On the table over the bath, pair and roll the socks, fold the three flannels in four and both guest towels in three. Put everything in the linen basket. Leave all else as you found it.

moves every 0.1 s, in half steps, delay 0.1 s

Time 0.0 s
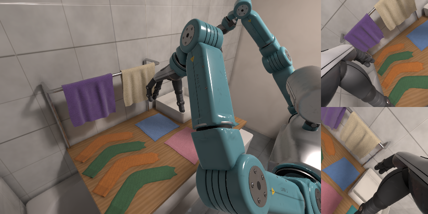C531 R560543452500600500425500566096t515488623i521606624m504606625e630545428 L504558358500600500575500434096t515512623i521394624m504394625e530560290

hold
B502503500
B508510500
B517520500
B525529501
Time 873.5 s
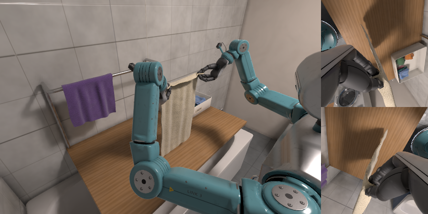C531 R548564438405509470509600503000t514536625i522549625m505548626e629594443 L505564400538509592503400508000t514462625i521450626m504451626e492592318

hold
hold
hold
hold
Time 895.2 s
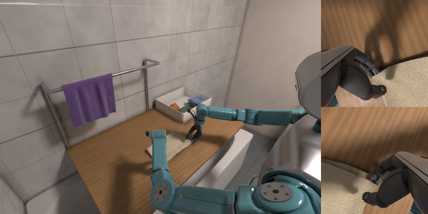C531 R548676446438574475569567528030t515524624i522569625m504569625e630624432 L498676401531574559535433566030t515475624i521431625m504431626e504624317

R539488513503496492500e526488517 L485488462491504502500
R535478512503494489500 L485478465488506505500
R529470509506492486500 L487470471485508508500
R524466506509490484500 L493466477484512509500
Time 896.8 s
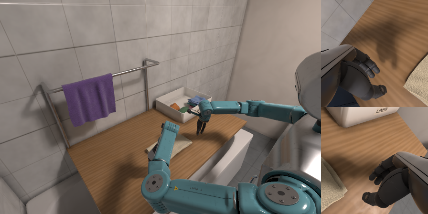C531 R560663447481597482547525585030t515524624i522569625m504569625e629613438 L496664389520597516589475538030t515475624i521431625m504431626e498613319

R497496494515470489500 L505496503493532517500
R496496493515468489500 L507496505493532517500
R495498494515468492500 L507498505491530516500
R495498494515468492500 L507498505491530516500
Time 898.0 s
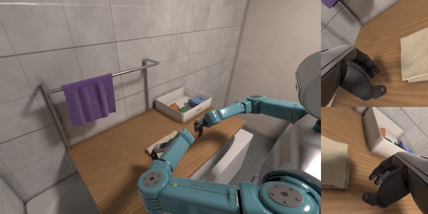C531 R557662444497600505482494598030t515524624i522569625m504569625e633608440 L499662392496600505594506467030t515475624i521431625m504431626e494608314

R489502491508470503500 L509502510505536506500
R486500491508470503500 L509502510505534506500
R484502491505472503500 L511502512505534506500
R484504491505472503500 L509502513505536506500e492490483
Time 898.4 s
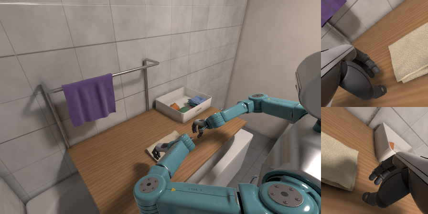C531 R554663442493599510461488591030t515524624i522569625m504569625e635607441 L501663394492599510582512444030t515475624i521431625m504431626e493607309

R484504491507470505500 L511502515505536506500
R484502491507470505500 L511502515505536506500
R482504489505470503500 L512504516505536506500
R481504488505470503500 L512506516505536506500
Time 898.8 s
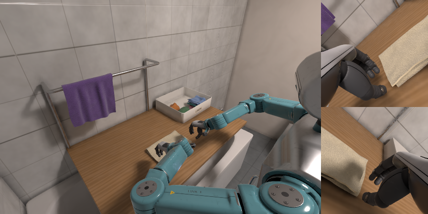C531 R550663440488598513442483580030t515524624i522569625m504569625e638607442 L503663398491598515563518425030t515475624i521431625m504431626e491606306

R481504490507472505500e505494503 L510506518505534506500
R481506490507474505500 L509504516504532504500
R485504492505478503500 L508504515504528504500
R489504494504482502500 L507504510503520503500
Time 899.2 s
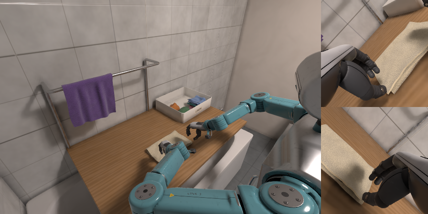C531 R546664438483597515428477566030t515524624i522569625m504569625e639606442 L505664402491597521542522412030t515475624i521431625m504431626e491606304

R490502495503488500500 L504502507501514501500
R495502497501494501500 L501500504501508501500
hold
hold
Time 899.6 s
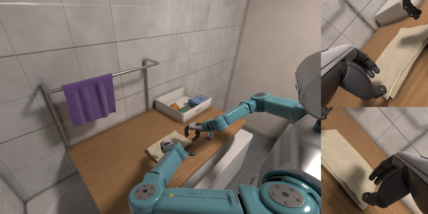C531 R544665437481597515423476559030t515524624i522569625m504569625e639607442 L506665403491597523533524409030t515475624i521431625m504431626e491605304

hold
R494506503500504500500t500497500i500503500m500503500 L498506504t500503500i500498500m500498500
R488512505500506500500t500492500i500508500m500508500 L498512510500502500500t500508500i500492500m500492500
R483518505500508500500 L496518514
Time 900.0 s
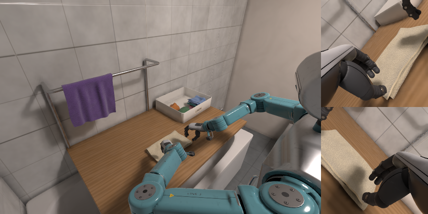C531 R543666437481597515424476561033t515523624i522571625m504571625e637608442 L506666404492597523533524409033t515477624i521429625m504429626e491606305

R480522507500512500500 L496524517500504500500e505504517
R480528507500514500500 L496528517
R481532506500516500500 L495530515500504500500
R487534504500514500500 L498536510500504500500
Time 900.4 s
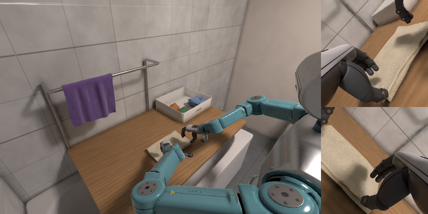C531 R539671439483597517430476567045t515517624i522577625m504577625e631612439 L505671407492597523531524408045t515483624i521423625m504423626e492608308

R494536503501512501500e480518486 L498536504503504500500
R499534501 L500534500
R500530500 L500530500
R501522499 L501522501500500500500
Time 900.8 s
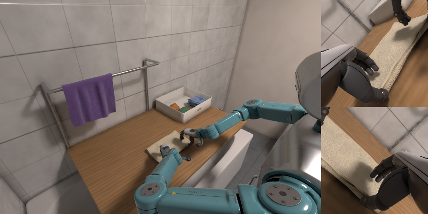C531 R538678440483597518435475572045t515517624i522577625m504577625e628616436 L505678408493597524529525407045t515483624i521423625m504423626e494613309

R500514500 L500516500
R500508500
hold
hold
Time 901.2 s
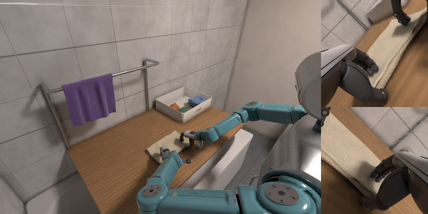C531 R538681439483597518435475572045t515517624i522577625m504577625e628617436 L505681408493597524529525407045t515483624i521423625m504423626e495614309

R499502501t500503500i499497500m500497500 L499500501t501496500i500502500m500503500
R497500503501500501500t500505500i499495500m500495500 L498500504503500500500t501494500i500505500m500506500
R496500504503500503500i500495500m500495500 L498500507504500502500t500494500
R496500504503500503500t500504500i500495500m500495500 L498500504504500502500t500495500i500505500m500506500
R497498503504500502500t500503500i500495500m500495500 L498500504504500502500t500496500i500505500m500506500
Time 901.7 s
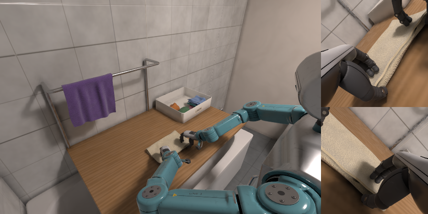C531 R537681440482596519435474572036t515521624i521572625m504572625e628617436 L505681409492596526528527408035t515477624i521427625m504428626e495615309

R497498503504500502500t500503500i500495500m500495500 L498500504t500496500i500505500m500506500
R496500504503500503500t500503500i500495500m500494500 L500498506504500502500t500496500i500505500m500506500
R497500505503500503500t500504500i500495500m500494500 L500498506504500502500t500496500i500505500m500506500
R497498503503500503500t500504500i500495500m500494500 L498500504504500502500t500495500i500505500m500506500
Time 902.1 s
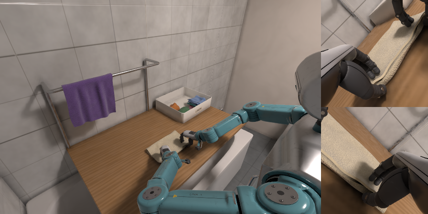C531 R537681441480596522436471571027t515524624i521565625m504566626e628618435 L504681410491596528528530409023t515473625i521434625m504435626e496616308

R497498503503500503500t500504500i500495500m500494500 L498500504t500495500i500505500m500506499
R496500504503500503500t500504500i500495500m500494500 L498500504503500500500t500495500i500505500m500506499
R497500505503500503500t500505500i500495500m500494499 L498498504504500502500t499495500i500505500m500506500
R496500504503500503500t500505500i500494500m500494499 L498500504504500502500t499495500i500505500m500505500
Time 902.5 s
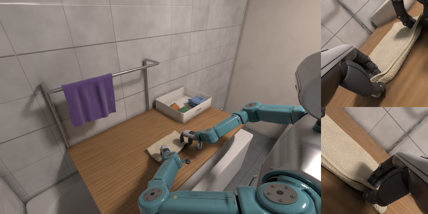C531 R536681442478595524436468570016t515528624i521559626m504559626e628618435 L504681411491595531528532409012t516468625i521440625m504442625e496617308

R497498503503500503500t500505500i500494500m500494500 L498500504504500502500t499494500i500506500m500506500
R499500501t500505500i500494500m500495500 L498500504503500500500t500493499i500506499m500507499
Rt500506500i500493499m500494500 Lt500492499i500507499m501508499
Rt500507499i500493498m500494499 Lt500496498i500507499m501508498
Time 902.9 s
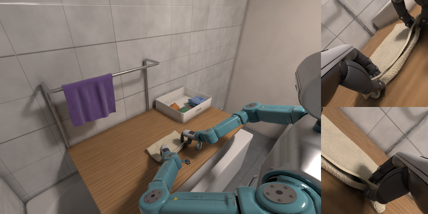C531 R535680442477594525437466570006t515532625i521554626m504553626e628619435 L504680412490594533528534410006t515466626i521444626m503446627e497618308

Rt500505499i500496499m500498499 Lt500496499i500507499m501503498
Rt501510497i499494498m501496498 Li500508498
Rt501514496i499491497m501495497 Lt500490498i499504499m500505498
Rt501516495i499490496 Lt500486496i499505497m500507497
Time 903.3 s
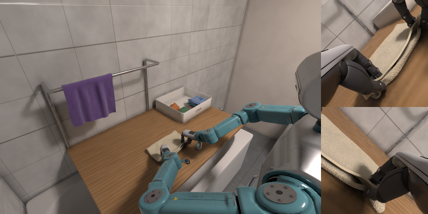C531 R535680442477594525437466570004t515532625i521551626m504552626e628619435 L504680412490594533528534410006t516468626i522448626m504447627e497618308

Rm500494497 Lt500482494i498508496m500509496
hold
Rt501515496 Lt501483495i499509497
R499500501
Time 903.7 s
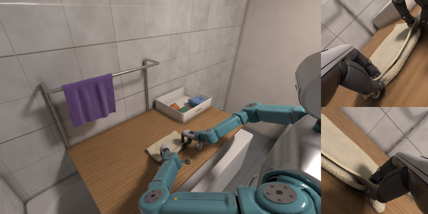C531 R535680442477594525437466570003t515533625i522550626m504552626e628619435 L504680412490594533528534410004t515467625i521447626m503448627e497618308

hold
R499502501
hold
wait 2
R496490504 L497490503
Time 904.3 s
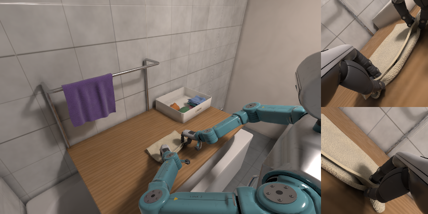C531 R535680443477594525437466570003t515533625i522550626m504552626e628619435 L504680412490594533528534410004t515467626i521448626m503448627e497618308

R494478508 L493480507
R489466512 L489468512e490470509
R486460515 L488458513
R485456516e492470509 L486452518
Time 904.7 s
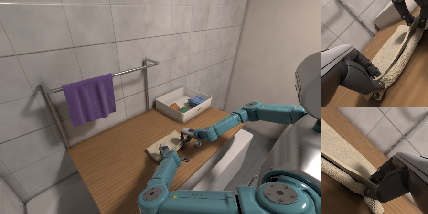C531 R533675444477594525437466570003t515533625i522551626m503552626e627615436 L502675414490594533528534410004t515467626i521447626m503448627e495613310

R483452517e491468511 L483454517
R480452520e491470508 L482454522
R480456523e488472505 L480454523499500499500
R477456526499500499500 L476456524
